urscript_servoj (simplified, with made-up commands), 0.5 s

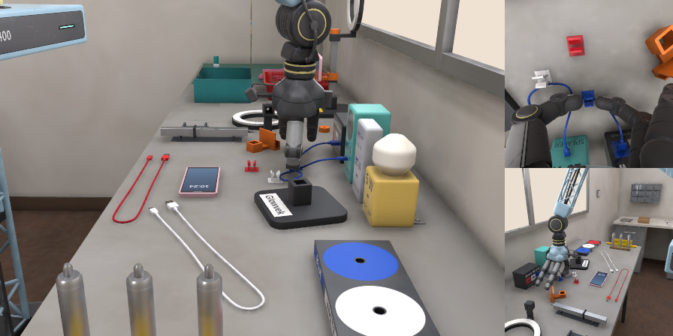R joints 1 51 15 110 -21 23 -64, 652 129 15, -3 6 -100, -2 100 6, 19, tips 0 -22 158, 30 125 157, 0 20 160, -30 125 157. Torso joints 576. Camera 722 -830 351, -15 93 -34, 99 16 1
servoj([0.0261, 0.8840, 0.2614, 1.9212, -0.3582, 0.3939, -1.1116])
rq_move(224)
set_thumb([0.000, -0.022, 0.158])
set_index([0.030, 0.125, 0.157])
set_middle([0.000, 0.020, 0.160])
set_ring([-0.030, 0.125, 0.157])
set_torso([0.576])

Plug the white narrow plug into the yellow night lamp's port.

servoj([0.0449, 0.8303, 0.2867, 1.9367, -0.3464, 0.4365, -1.1182])
rq_move(223)
set_middle([0.000, 0.021, 0.160])
set_ring([-0.030, 0.124, 0.158])
